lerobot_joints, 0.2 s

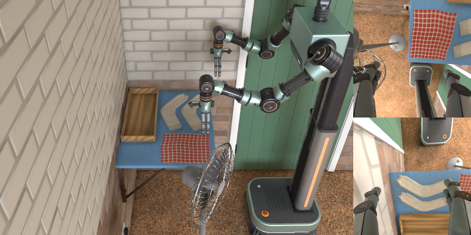R joints 16 24 100 26 -115 -85, 480 -358 1097, 0 0 -100, 0 100 0, 126, tips 0 -75 146, 12 74 147, -12 74 147. L joints 36 -6 76 -5 -112 92, 590 193 1109, 0 0 -100, 0 -100 0, 126, tips 0 75 145, 12 -74 147, -12 -74 147. Torso joints 945. Base. Camera 730 1659 2322, 0 -78 -63, -100 0 -1
{"right_j1.pos": 16.0, "right_j2.pos": 24.1, "right_j3.pos": 100.4, "right_j4.pos": 25.8, "right_j5.pos": -115.2, "right_j6.pos": -85.3, "right_grip.pos": 100, "right_thumb_x.pos": 0.0, "right_thumb_y.pos": -74.9, "right_thumb_z.pos": 145.6, "right_index_x.pos": 11.5, "right_index_y.pos": 73.6, "right_index_z.pos": 146.8, "right_middle_x.pos": -11.5, "right_middle_y.pos": 73.6, "right_middle_z.pos": 146.8, "left_j1.pos": 36.3, "left_j2.pos": -5.8, "left_j3.pos": 75.5, "left_j4.pos": -5.1, "left_j5.pos": -111.8, "left_j6.pos": 91.6, "left_grip.pos": 100, "left_thumb_x.pos": 0.0, "left_thumb_y.pos": 75.2, "left_thumb_z.pos": 145.4, "left_index_x.pos": 11.5, "left_index_y.pos": -74.1, "left_index_z.pos": 146.5, "left_middle_x.pos": -11.5, "left_middle_y.pos": -74.1, "left_middle_z.pos": 146.5, "t1.pos": 945.0, "forward.pos": 0.0, "left.pos": 0.0, "turn_left.pos": 0.0}

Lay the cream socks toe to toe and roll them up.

{"right_j1.pos": 16.1, "right_j2.pos": 24.0, "right_j3.pos": 100.2, "right_j4.pos": 25.7, "right_j5.pos": -115.3, "right_j6.pos": -85.4, "right_grip.pos": 100, "right_thumb_x.pos": 0.0, "right_thumb_y.pos": -73.9, "right_thumb_z.pos": 145.6, "right_index_x.pos": 11.5, "right_index_y.pos": 72.6, "right_index_z.pos": 146.8, "right_middle_x.pos": -11.5, "right_middle_y.pos": 72.6, "right_middle_z.pos": 146.8, "left_j1.pos": 36.4, "left_j2.pos": -5.8, "left_j3.pos": 75.3, "left_j4.pos": -5.1, "left_j5.pos": -111.8, "left_j6.pos": 91.6, "left_grip.pos": 100, "left_thumb_x.pos": 0.0, "left_thumb_y.pos": 74.2, "left_thumb_z.pos": 145.4, "left_index_x.pos": 11.5, "left_index_y.pos": -73.1, "left_index_z.pos": 146.5, "left_middle_x.pos": -11.5, "left_middle_y.pos": -73.1, "left_middle_z.pos": 146.5, "t1.pos": 945.0, "forward.pos": 0.0, "left.pos": 0.0, "turn_left.pos": 0.0}
